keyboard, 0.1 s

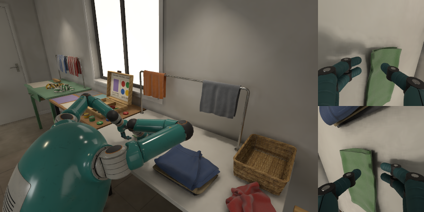R -54 637 953, 38 82 43, -59 57 -57, 38, tips 0 -28 145, 12 27 147, -12 27 147. L -202 637 1087, 37 81 45, 54 -58 61, 37, tips 0 28 145, 12 -27 146, -12 -26 146. Base. Camera 695, 0 36 93, 100 0 0

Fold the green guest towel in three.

R> r4 w2 e2 j2 z9 thumb 0 -3 0 index 0 3 0 middle 0 3 0 L> a5 r5 w4 z6
